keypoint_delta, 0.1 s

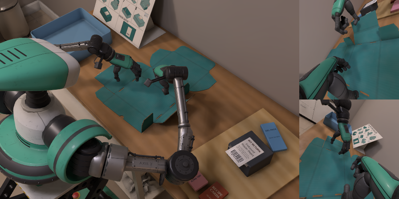R -21 1023 946, -4 99 10, -37 -11 92, 29, tips 16 17 107, 16 78 108, 6 44 74, -10 40 66, -22 39 60. L -168 1082 1055, 4 100 -1, -100 4 2, 69, tips 15 -4 124, 21 -89 126, 4 -89 125, -12 -90 122, -28 -92 108. Base. Camera 1157, -5 76 65, 100 6 0

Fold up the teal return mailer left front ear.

R500502501500501494499500503t501500500i500500500m500500499r500500500l500500500 L497499500496501502505500498t500500500i500500500m500500501r500500500l500500500 B500500500
